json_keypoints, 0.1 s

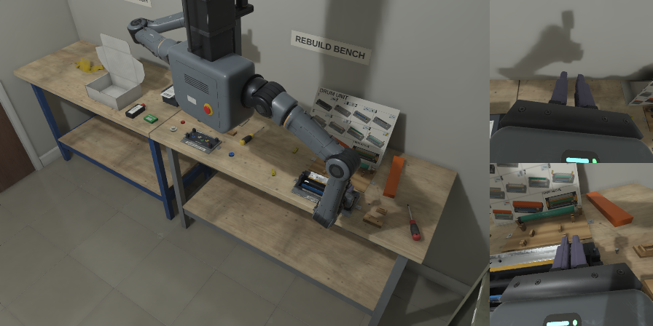R 319 -493 60, 95 16 -28, 17 -99 0, 8. L 484 380 422, 77 0 -64, 0 -100 0, 18. Base. Camera -865 -994 1316, 53 52 -67, 69 -73 -2
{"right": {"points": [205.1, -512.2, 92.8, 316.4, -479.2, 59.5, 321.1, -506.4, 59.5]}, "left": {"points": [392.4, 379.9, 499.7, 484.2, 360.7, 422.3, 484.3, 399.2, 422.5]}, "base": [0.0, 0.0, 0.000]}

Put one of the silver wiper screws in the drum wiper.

{"right": {"points": [205.6, -513.3, 91.6, 317.1, -481.4, 58.3, 321.4, -506.4, 58.3]}, "left": {"points": [392.4, 379.8, 499.8, 484.2, 360.6, 422.5, 484.3, 399.1, 422.7]}, "base": [0.1, 0.1, 0.000]}
